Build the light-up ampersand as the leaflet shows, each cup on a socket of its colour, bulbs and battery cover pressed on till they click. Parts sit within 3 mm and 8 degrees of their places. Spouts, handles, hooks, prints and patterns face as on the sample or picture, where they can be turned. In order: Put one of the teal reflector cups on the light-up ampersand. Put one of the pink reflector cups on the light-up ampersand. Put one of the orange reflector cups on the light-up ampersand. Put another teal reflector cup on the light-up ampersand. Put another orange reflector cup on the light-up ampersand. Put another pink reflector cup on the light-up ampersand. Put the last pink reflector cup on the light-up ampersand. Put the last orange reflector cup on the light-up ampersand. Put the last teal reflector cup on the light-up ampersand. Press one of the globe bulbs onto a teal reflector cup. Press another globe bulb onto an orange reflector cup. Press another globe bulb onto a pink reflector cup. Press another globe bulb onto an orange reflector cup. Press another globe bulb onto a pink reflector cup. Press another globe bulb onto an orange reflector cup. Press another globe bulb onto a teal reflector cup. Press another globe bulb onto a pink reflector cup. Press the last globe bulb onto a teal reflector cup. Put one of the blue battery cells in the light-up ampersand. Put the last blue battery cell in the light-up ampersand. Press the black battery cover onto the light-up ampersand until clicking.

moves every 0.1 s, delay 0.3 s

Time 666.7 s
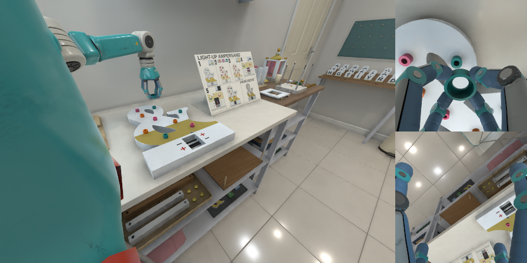C534 R544484279499600500437500577126t500427623i572500623m500572623r428500623e587454225 L443556404499600500526500597031t500522622i523500622m500478623r479500622e413503338 E552534

L497510500
L494522500
L495527500
L497525500
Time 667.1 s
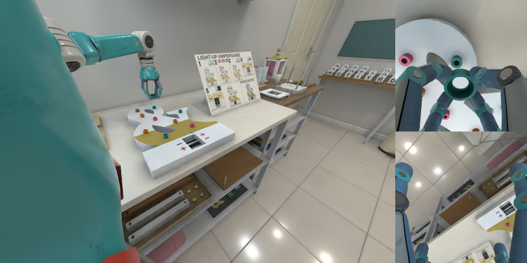C534 R544484279499600500437500577126t500427623i572500623m500572623r428500623e587454225 L443556404499600500526500597031t500522622i523500622m500478623r479500622e413503338 E552534

L499520500
L499514500500500500500
L499507500m500514494r511500496
hold
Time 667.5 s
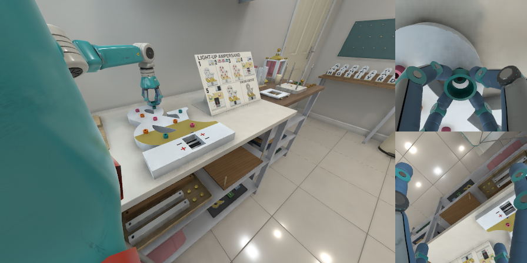C534 R544484279499600500437500577126t500427623i572500623m500572623r428500623e587454225 L441566404500600500526500597031t500522622i523500622m500478623r479500622e414507337 E552534

hold
Lt500496498i494500498m500507497r506500498
L500498500t500499500i499500500m500500501r501500500
Lt500501500i502500500m500498500r499500500
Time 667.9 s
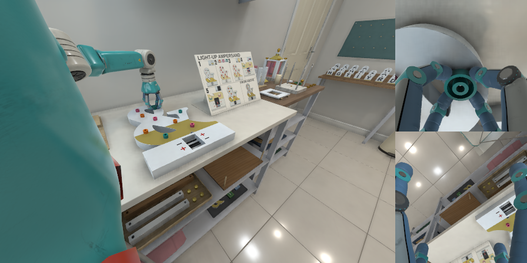C534 R544484279499600500437500577126t500427623i572500623m500572623r428500623e587454225 L441570404499600500526500596031t500522622i523500622m500478623r478500623e415508337 E552534

L500497500t500503500i503500500m500497500r497500500
L499490499t500504500i504500500m500496500r496500500e499500499
L497483497t500507500i507500500m500493500r492500500
L488482485500501500500t500506500i505500500
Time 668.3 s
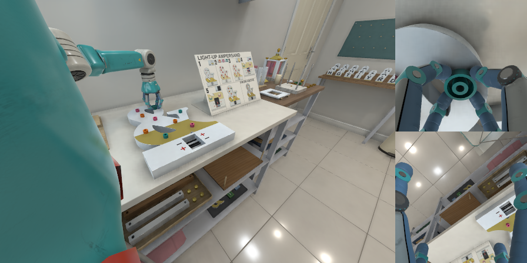C534 R544484279499600500437500577126t500427623i572500623m500572623r428500623e587454225 L441570404499600500526500597033t500523623i524500623m500476623r477500623e415508337 E552534

L478485473500502500500i504500500
L469490463500503500500t500502500
L465494458500503500500e454498466
L463498456499504500500r499500500e456498462
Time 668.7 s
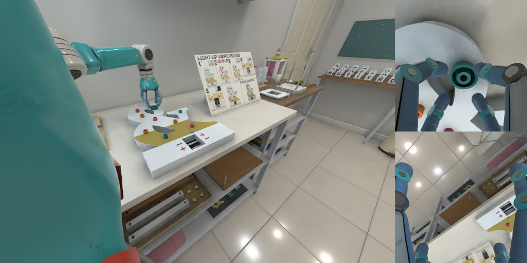C534 R544484279499600500437500577126t500427623i572500623m500572623r428500623e586454225 L439565402499600500527500596045t500529623i530500623m500471623r471500623e411507335 E552534

L463500456499504500500e460497460
L463500456499505500500e463495458
L463499456499505500500e467494456
L463500456499504500500
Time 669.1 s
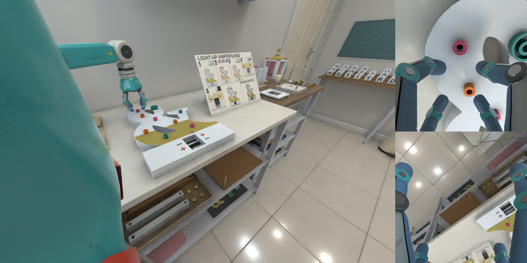C534 R544484279499600500437500577126t500427623i572500623m500572623r428500623e587454225 L425563385500600500531500595049t500531623i531500623m500469623r469500623e391506321 E552534

L463500457500504500500
L463500457500504500500
L463500457499504500500
L465501460499504500500e489498452
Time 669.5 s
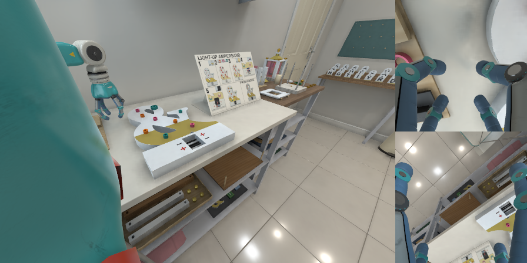C534 R544484279499600500437500577126t500427623i572500623m500572623r428500623e587454225 L409562366500600500537500593049t500531623i531500623m500469623r468500623e377503302 E552534

L469502465500504500500e499513453
L476504473500503501500e504518462
L483506480500502501500e503510475
L491504490e501503489
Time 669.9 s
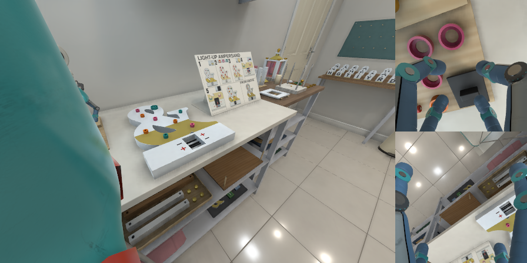C534 R544484279499600500437500577126t500427623i572500623m500572623r428500623e587454225 L393563347500600500543500590049t500531623i531500623m500469623r468500623e369500281 E552534

hold
hold
hold
L500508501t500499500i498500500m500503500r502500500
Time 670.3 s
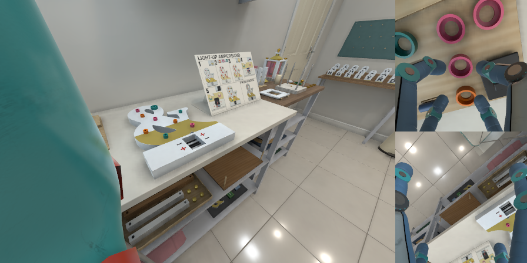C534 R544484279500600500437500577126t500427623i572500623m500572623r428500623e587454225 L386564338499600500546500589049t500531623i531500623m500469623r468500623e370504269 E552534

L499517501t500495499i493500498m500508498r508500498
L500521501t500499500i498500500m500502500r502500500
L500519500t500495499i493500498m500507498r507500498
L500515500t500500501i500500501m500501500r501500500
